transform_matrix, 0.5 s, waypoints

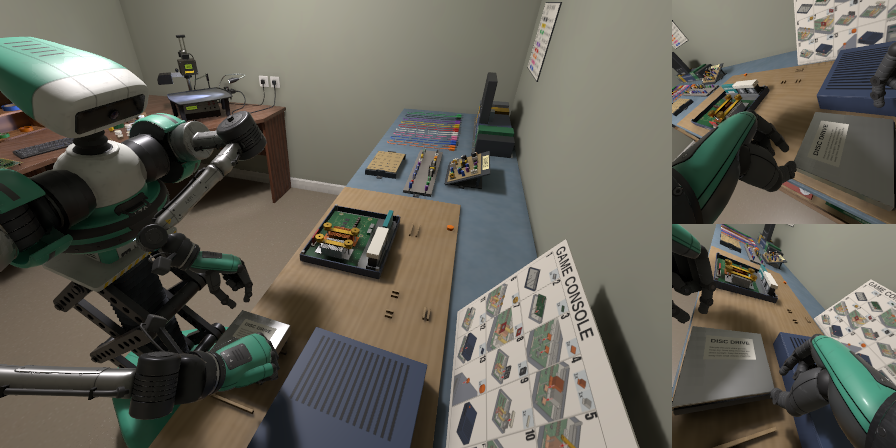R 575 -206 85, -6 28 -96, 55 81 21, 11, tips 15 28 124, 15 64 125, 6 44 74, -10 40 66, -21 39 60. L 453 -83 94, 28 -9 -96, -72 -68 -14, 6, tips 16 -32 123, 16 -63 124, 6 -44 73, -10 -40 66, -22 -39 59. Base. Camera 841 -497 644, -29 78 -55, 94 34 -1
right matrix: -0.834 0.549 -0.062 0.575 0.512 0.810 0.284 -0.206 0.207 0.205 -0.957 0.085; gripper: 0.011; thumb: 0.015 0.028 0.124; index: 0.015 0.064 0.125; middle: 0.006 0.044 0.074; ring: -0.010 0.040 0.066; little: -0.021 0.039 0.060
left matrix: 0.638 -0.717 0.280 0.453 -0.726 -0.682 -0.092 -0.083 0.257 -0.144 -0.956 0.094; gripper: 0.006; thumb: 0.016 -0.032 0.123; index: 0.016 -0.063 0.124; middle: 0.006 -0.044 0.073; ring: -0.010 -0.040 0.066; little: -0.022 -0.039 0.059
base: 0.000 0.000 0.000

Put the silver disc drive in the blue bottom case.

right thumb: 0.015 0.029 0.125; index: 0.015 0.065 0.125; middle: 0.006 0.043 0.075; ring: -0.010 0.040 0.067; little: -0.021 0.040 0.059
left matrix: 0.638 -0.717 0.280 0.453 -0.726 -0.682 -0.092 -0.082 0.257 -0.144 -0.956 0.087; gripper: 0.011; thumb: 0.015 -0.029 0.124; index: 0.015 -0.066 0.125; middle: 0.006 -0.044 0.074; ring: -0.010 -0.041 0.065; little: -0.021 -0.039 0.059
